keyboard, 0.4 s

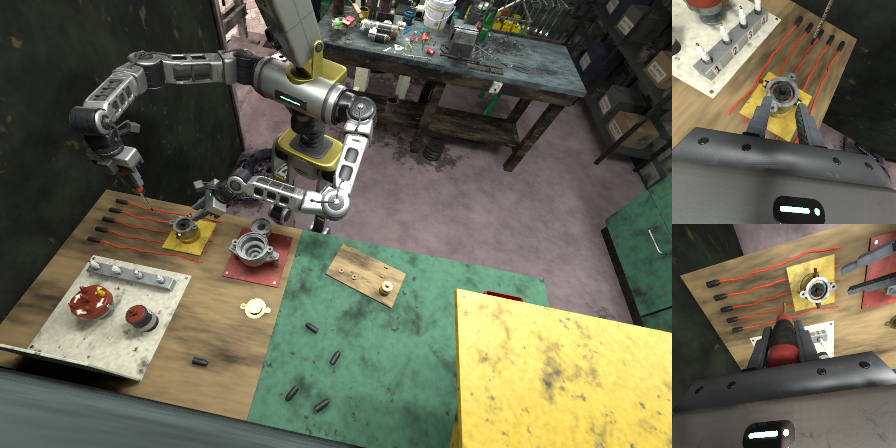R -521 725 592, 0 100 0, 98 0 -19, 29. L -375 853 582, -75 65 -13, -16 0 99, 34. Base. Camera 996, 7 83 55, 100 -9 0

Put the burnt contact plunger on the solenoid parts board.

R> x29 L> a36 f22 s6
